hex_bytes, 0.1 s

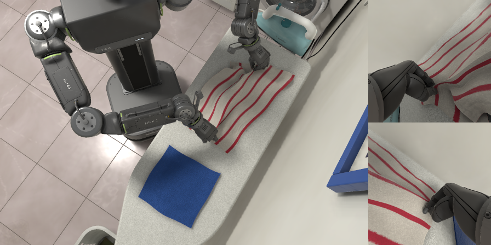R 86 1090 263, 8 99 7, 78 -2 -63, 0, tips 10 43 97, 16 29 100, 3 54 104, -9 36 100, -24 40 91. L 275 1095 520, 4 100 -3, -78 5 63, 0, tips 13 -26 104, 17 -36 103, 3 -39 105, -10 -44 100, -23 -40 92. Camera 2003, -1 96 26, 100 1 0

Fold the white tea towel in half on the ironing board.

800800800800800800FFF8008008008008008008008008008008008008008008007FF8037DF800800800FFF800800800800800800800800800800800800800800800
